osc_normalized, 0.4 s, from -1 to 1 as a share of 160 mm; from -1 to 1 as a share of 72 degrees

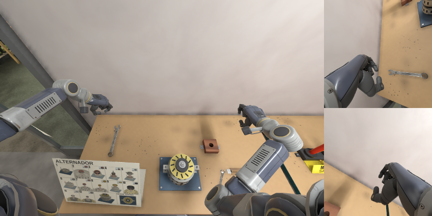R 498 -390 305, 40 0 -92, 92 -1 40, 17, tips 17 24 107, 17 69 108, 6 43 74, -10 40 66, -21 39 60. L 551 331 271, -1 25 -97, -58 79 21, 8, tips 18 -31 106, 18 -64 108, 6 -44 74, -10 -41 66, -22 -39 60. Base. Head 0 50. Camera 115 2 837, 64 0 -77, 0 -100 0

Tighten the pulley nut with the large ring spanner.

[-0.012, 0.004, 0.007, 0.000, 0.000, 0.000, 0.65, 0.000, 0.000, 0.000, 0.000, 0.000, 0.000, 0.000, 0.000, 0.000, 0.000, 0.000, 0.000, 0.000, 0.000, 0.000, -0.010, 0.004, 0.005, 0.000, 0.000, 0.000, 0.84, 0.000, 0.000, 0.000, 0.000, 0.000, 0.000, 0.000, 0.000, 0.000, 0.000, 0.000, 0.000, 0.000, 0.000, 0.000, 0.262, 0.116, 0.000, 0.000, 0.000]
